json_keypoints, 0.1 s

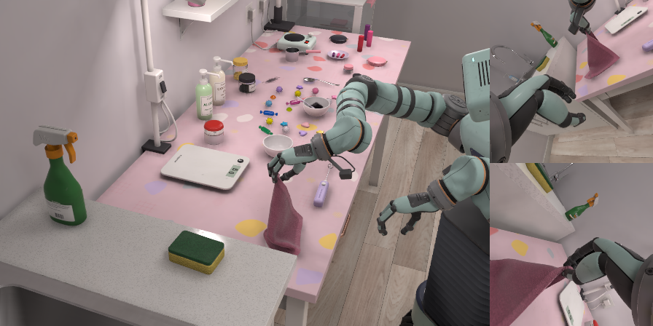R 790 -122 155, 32 -32 -89, 90 -19 39, 0, tips 12 32 103, 17 45 104, 4 45 104. L 630 121 137, 13 -13 -98, -92 35 -17, 33, tips 13 -17 104, 17 -63 105, 4 -63 105. Camera 1295 818 917, -34 -76 -56, -92 40 1
{"right": {"points": [751.2, -83.8, 261.9, 780.4, -120.4, 151.0, 798.7, -124.3, 158.9], "thumb": [11.7, 32.4, 103.3], "index": [17.1, 45.4, 104.2], "middle": [3.9, 45.2, 104.2]}, "left": {"points": [615.1, 136.7, 255.1, 606.0, 129.9, 132.8, 654.5, 111.4, 141.5], "thumb": [12.6, -17.5, 104.2], "index": [17.3, -62.5, 104.9], "middle": [3.5, -62.7, 104.9]}}

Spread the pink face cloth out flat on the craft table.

{"right": {"points": [753.0, -120.2, 252.1, 785.0, -143.2, 138.3, 803.7, -143.9, 145.4], "thumb": [14.6, 44.7, 98.7], "index": [16.6, 38.5, 101.4], "middle": [3.4, 41.6, 102.5]}, "left": {"points": [621.1, 106.3, 250.4, 617.7, 98.3, 128.9, 657.3, 86.3, 135.9], "thumb": [13.6, -26.5, 102.2], "index": [17.3, -56.5, 103.9], "middle": [3.5, -58.7, 104.0]}}
